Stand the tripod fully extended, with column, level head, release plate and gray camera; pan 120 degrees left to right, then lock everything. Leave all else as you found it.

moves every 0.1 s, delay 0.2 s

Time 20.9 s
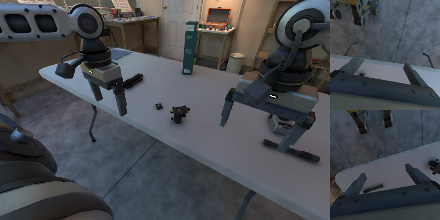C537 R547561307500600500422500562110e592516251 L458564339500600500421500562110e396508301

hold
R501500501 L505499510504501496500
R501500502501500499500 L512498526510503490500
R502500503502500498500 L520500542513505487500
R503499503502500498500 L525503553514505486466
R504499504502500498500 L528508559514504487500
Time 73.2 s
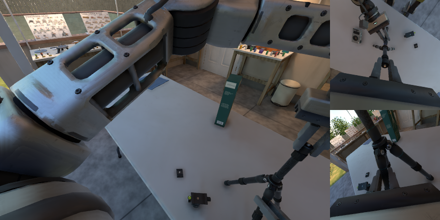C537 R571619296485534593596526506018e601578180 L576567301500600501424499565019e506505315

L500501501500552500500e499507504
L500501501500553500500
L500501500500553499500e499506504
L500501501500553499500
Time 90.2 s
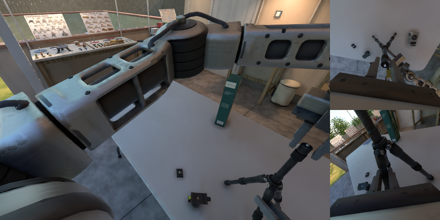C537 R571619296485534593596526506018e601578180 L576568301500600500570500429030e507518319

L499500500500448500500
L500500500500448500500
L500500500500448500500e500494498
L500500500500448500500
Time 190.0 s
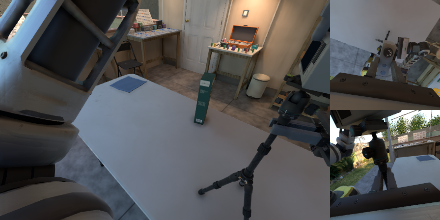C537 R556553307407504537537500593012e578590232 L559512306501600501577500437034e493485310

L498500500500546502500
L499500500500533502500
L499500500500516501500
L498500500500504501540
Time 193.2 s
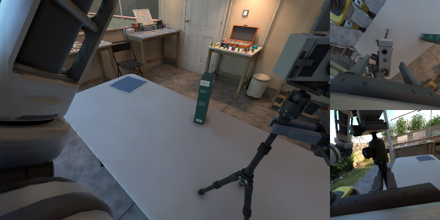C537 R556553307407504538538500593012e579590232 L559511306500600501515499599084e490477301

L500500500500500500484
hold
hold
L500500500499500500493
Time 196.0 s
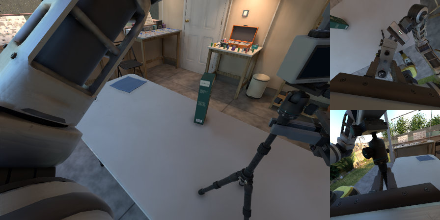C537 R556553307407504537537500593012e578590232 L559512306501600500507500400034e495489312

L499500500500499501540
L499500500500499500520
hold
hold
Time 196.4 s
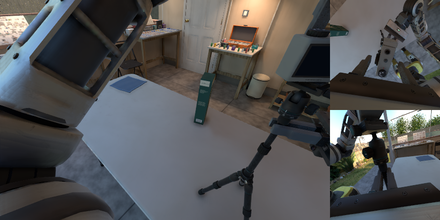C537 R556553307407503538538500593012e578590232 L559512306500600500498500400074e495489312

L500499500500496501500
L500494500500478501500e500493492
L500488500500458500500e500488488
L500486499501447499500e499487487
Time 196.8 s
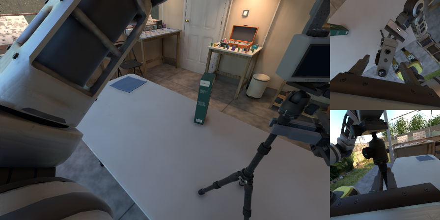C537 R556553307407504538538500593012e578590232 L559512306500600500501500400084e495489312

L500488499501446500500e499485485
L501493500500446500500e498487487
L500497500500446499500e497492492
L500500500500446500500
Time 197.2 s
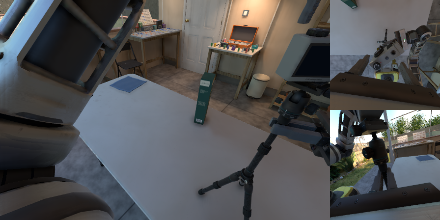C537 R556553307407504538538500593012e578590232 L559507306499600501566501425084e494483306

L500500500500446500500e498494495
L500500500500446500500
L500500500500445500500e497494494
L500500501500445500500
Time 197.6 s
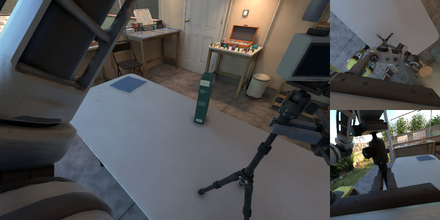C537 R556553307407503538538500593012e578590232 L559506306500600500600500495084e494481303

L500501500500446500500
L500507500500447500500
L500512500500447500500e493495498
L500514500500451500500e493494497
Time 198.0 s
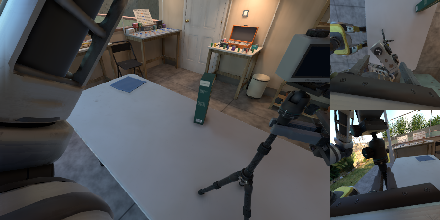C537 R556553307407503538538500593012e578590232 L559507306500600500572500569084e493479302

L499511500501458500460e494495497
L500507500500475500460
L500502500500491500460
L500500500500499500485
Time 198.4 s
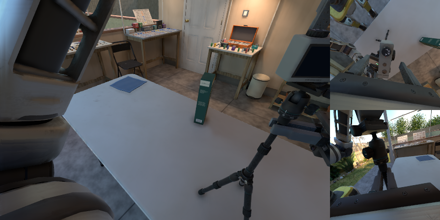C537 R556553307407504538538500593012e578590232 L559512306499600501509500600072e490477301

hold
hold
L500500500500504500494
L500500500500523500500
L500500500500543500500e501505507
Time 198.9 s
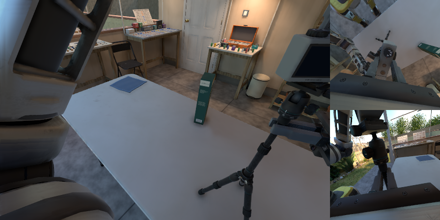C537 R556553307407504538538500593012e578590232 L559512306500600500501500600034e490476301

L500500500500552500500
L500500500500554500500e501507508
L500500500500554500500
L500500499500554500500e502507507
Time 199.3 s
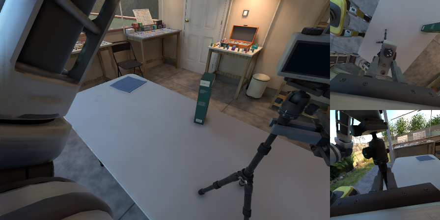C537 R556553307407504538538500593012e578590232 L559512306500600501551500586034e490478304

L500500499499554500500
L500500499499554501500e503507506
L500500500499554501500
L499500499500555500500e502506506
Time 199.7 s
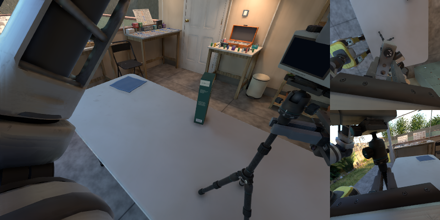C537 R556553307407504538538500593012e578590232 L559512306500600501597500522034e491482307

L499500499499554500500
L499500499499554501500e503507505
L500500500500554501500
L499500500500553501500e503506504
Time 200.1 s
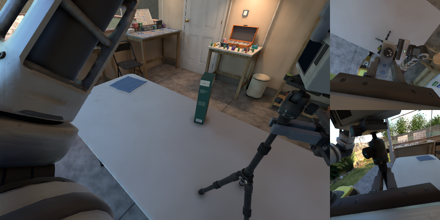C537 R556553307407504537537500593012e579590232 L559512306500600501583500445034e493485310

L498500500500548501500
L499500500500541501500
L499500500500525501500
L499500500500509501540
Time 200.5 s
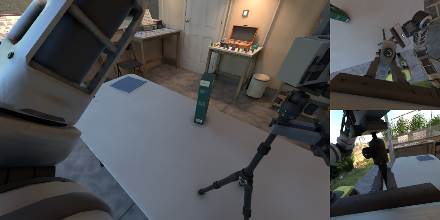C537 R556553307407504537537500593012e578590232 L559512306501600501521500402034e494488312

L498500500500501501540
L499500500500499501540
L500500500500499500520
hold
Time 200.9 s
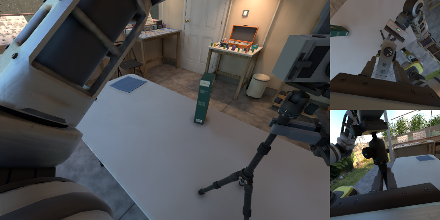C537 R556553307407504538538500593012e578590232 L559512306500600500498500400064e495489312

hold
hold
hold
L500494500500478500500e500493493
L500487500500455500500e500488488
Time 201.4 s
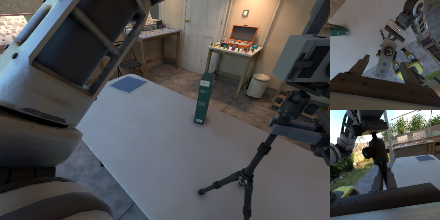C537 R556553307407504538538500593012e578590232 L559512306500600500499500400084e494489312

L500485500500446500500e501488487
L500488500500446500500e501490488
L500493500500446500500e500492491
L500497500500446500500e498494494
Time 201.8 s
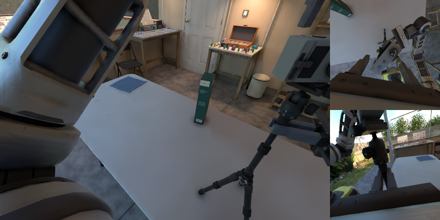C537 R556553307407504538538500593012e578590232 L559508306500600500549500413084e495485308

L500500500500446500500
L500501500501446500500
L500501500500446500500e497494494
L500500499500446500500
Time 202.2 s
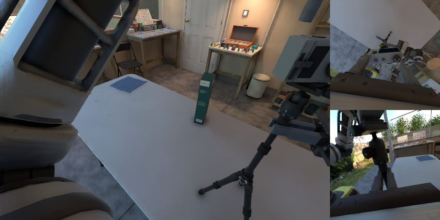C537 R556553307407504538538500593012e578590232 L559506306500600500597500476084e494482305

L500499499500446500500
L500501500500446500500e497493494
L500507501500446500500
L500512500500447500500
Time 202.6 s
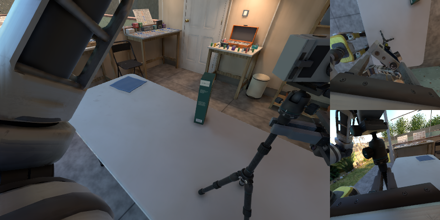C537 R556553307407504538538500593012e578590232 L559506306500600500585500553084e493480303

L500513500500451500500e493495498
L500512500500458500460e494494496
L499507499500475500460
L499502500500491500462
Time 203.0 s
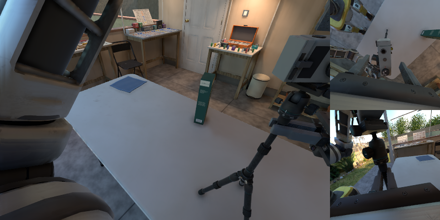C537 R556553307407504538538500593012e578590232 L559511306500600500523500597084e491478302

hold
hold
hold
L500500500500504500500
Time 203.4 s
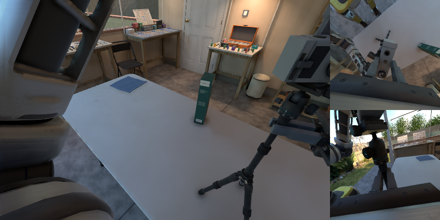C537 R556553307407504538538500593012e578590232 L559513306500600500501500600034e490477301

L500500500500523500500
L500500500500543500500e501506507
L500500500500552500500
L500500500500554500500e502507508
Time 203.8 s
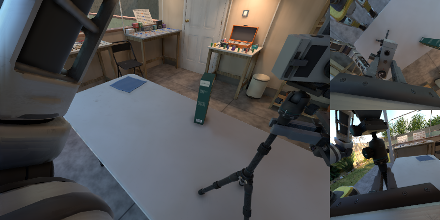C537 R556553307407504538538500593012e578590232 L559513306499600500524500597034e490478303

L500500500500554500500
L500500499499554500500e502506507
L500500499499554500500
L500500499499554500500
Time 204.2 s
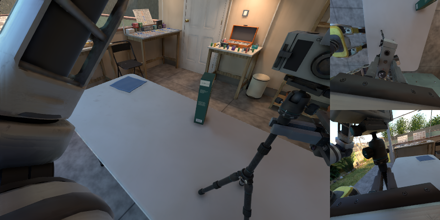C537 R556553307407504538538500593012e578590232 L559512306500600501586500550034e491481306

L500500499499554500500e503507506
L500500499499554501500
L499500499500555501500e503506504
L499500499500555501500
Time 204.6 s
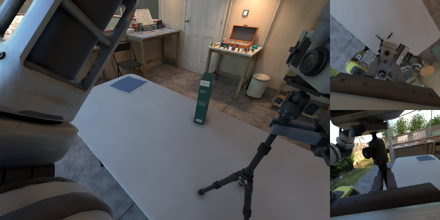C537 R556553307407504538538500593012e578590232 L559513306500600501596500472034e492484309

L499500500499554501500
L499500500499552501500e503506504
L499500500500548501500
L498500500500541501500
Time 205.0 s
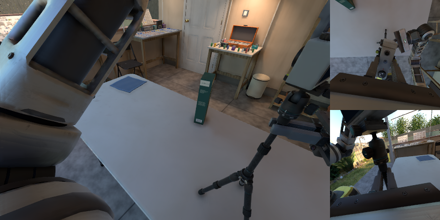C537 R556553307407504537538500593012e578590232 L560513306500600500546500411034e494487311

L498500500500525501500
L499500500500509501540
L499500500500501501540
L499500500500499501540
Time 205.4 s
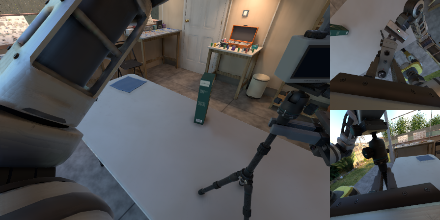C537 R556553307407504537537500593012e578590232 L559513306500600501499501400034e495489313

L499500500500499500514
hold
hold
L500499500500497500500
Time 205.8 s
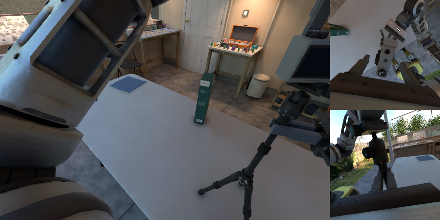C537 R556553307407504538538500593012e578590232 L559513306500600501499501400084e495489313

L500494500500478500500e500493493
L500488500500457500500e500488488
L500486499500447500500e500485484
L500488500500446500500e499485484
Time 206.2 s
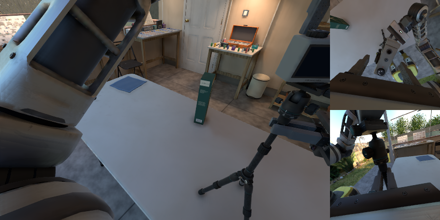C537 R556553307407504538538500593012e578589232 L559511306500600500521500402084e494488312

L500492500500446500500e498488488
L500497500500446500500e498492493
L501500500500446500500
L500500500500446500500e498495494
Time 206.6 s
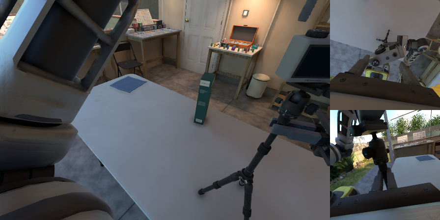C537 R556553307407504538538500593012e578590232 L559506306500600500585500448084e494482305

L500500500501446500500
L500500500501446500500
L500500500500446500500
L500502500500446499500e496494496
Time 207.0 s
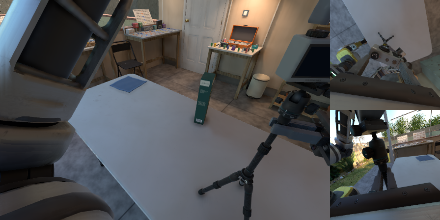C537 R556553307407504538538500593012e579590232 L559506306499600501597500525084e493480303

L500507500500446500500
L499512500500447500500e493494498
L500514500500451500500e493494498
L500511500500458500460e495495497
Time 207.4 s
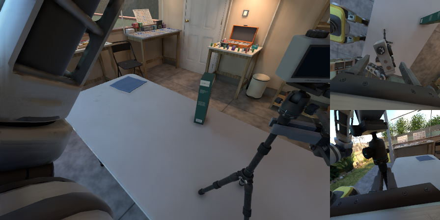C537 R556553307407504538538500593012e579590232 L559508306500600500549500587084e492478302

L500506499500475500460
L500502499500491500460
L500500500500499500483
hold
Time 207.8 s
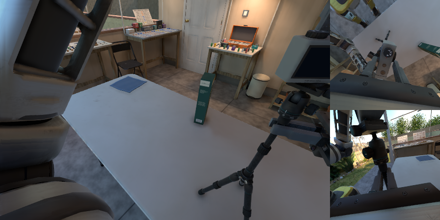C537 R556553307407504538538500593012e578590232 L559513306499600500501500600036e490476301

hold
L500500500500503500500
L500500500500518500500
L500500500500534500500
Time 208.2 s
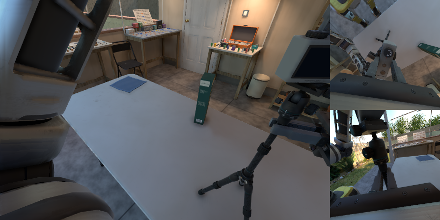C537 R556553307407504538538500593012e578590232 L559513306499600500501500600034e490476301

L500500500500542500500e500505507
L500500500500543500500
L500500500500542500500e500505506
L500500500499540500500
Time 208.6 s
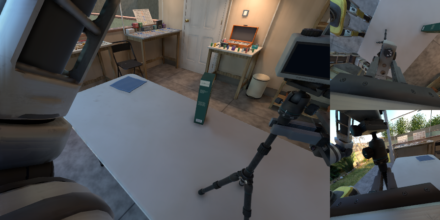C537 R556553307407504538538500593012e578590232 L559513306499600501549500587034e490478303

L500500499499535500500
L500500499500529500500e501503503
L500500499500518500500
R500500500500500500526 L500500499499507500524
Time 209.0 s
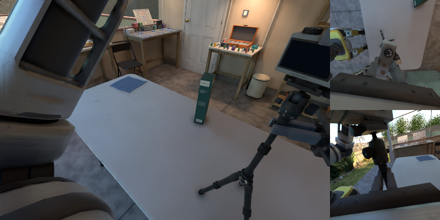C537 R556553307407504538538500593012e578590232 L559513306500600501588500548034e491481306

hold
hold
hold
hold
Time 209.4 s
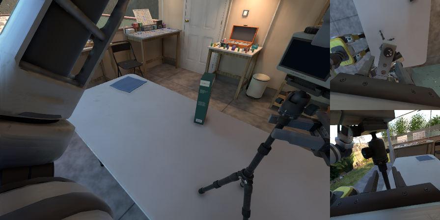C537 R556553307408504538538500592038e578590232 L559513306500600500592500539058e491481306

hold
R509499496 L500488500
R518499493 L499477501
R522497492 L498476504
R521494494 L494482511500502499500
R525483496499499499500 L488493524495511493500
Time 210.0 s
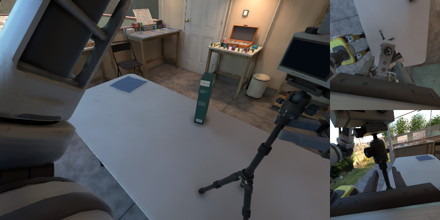C537 R560553305407504538538500593038e580589231 L559508306500600500592500538058e493480304

R530470498496499497500e531470505 L483503536489520487500e464509537
R530462500489499491500e544452505 L481513542486527481500e456519547
R526459501481499484500e548433505 L483518539486530478500e456531547
R521457502477500480500e543419506 L484522533486532475500e461539544
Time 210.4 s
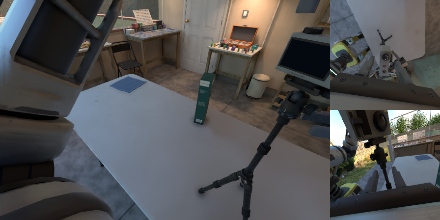C537 R571546303407506537537501593038e589581232 L555504316509599492597493524058e486482312

R517456502475503478500e528413509 L486525528486532473500e467544537
R510457502475506476500e513412511 L489527522487531472500e474547530
R503458503476507474520e500412511 L493528515487529471468e482547523
R496461502478510474500e488416510 L497527506488526469500
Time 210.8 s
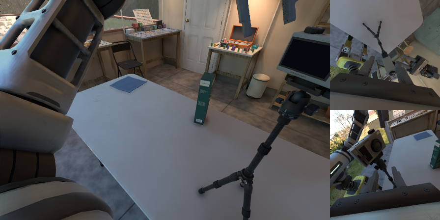C537 R580528304414542529540521589038e606549235 L548513330533586461590459484058e469497330

R491464502480511474500e477423509 L500526500488524469500e495553514
R487472502483511475500e471434507 L503523494489520471500e502556509
R484478502486511478500e468442503 L505521491489516474500e506554505
R482481501488512478500e463447500 L506519487490514474500e508554500
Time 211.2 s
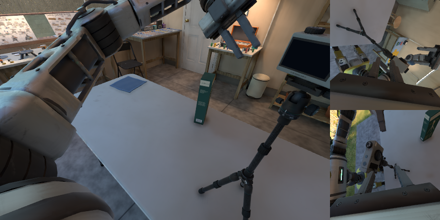C537 R579511305440578518561530573058e602513240 L546525334544558432551421466026e463519339

R477483501489513476500e455450501 L509520480489513472500e513557495
R474487501489514476500e450457503 L511519477487512472500e516558490
R475493501492513479500e455470503 L511516477488509475500e518552486
R479498500494510482500e463481503 L511512477490506479500e522551480
